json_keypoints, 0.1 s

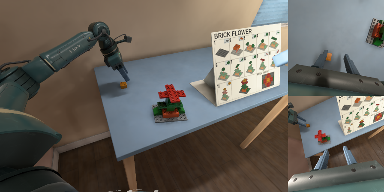R 427 -88 312, 45 38 -81, 63 -77 -1, 46. L 533 369 84, 25 -30 -92, -75 -66 1, 52. Base. Head 29 40. Camera 104 41 412, 67 36 -65, 48 -88 0
{"right": {"points": [372.3, -133.9, 408.5, 405.6, -62.9, 311.8, 447.7, -114.1, 311.4]}, "left": {"points": [502.9, 404.8, 194.7, 505.8, 345.2, 84.5, 560.0, 393.0, 83.8]}, "base": [0.0, 0.0, 0.000], "head": [0.498, 0.706]}

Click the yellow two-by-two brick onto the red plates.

{"right": {"points": [372.4, -133.8, 408.5, 405.6, -62.9, 311.7, 447.7, -114.1, 311.3]}, "left": {"points": [508.5, 430.0, 177.2, 512.0, 371.6, 66.4, 565.4, 420.3, 66.0]}}
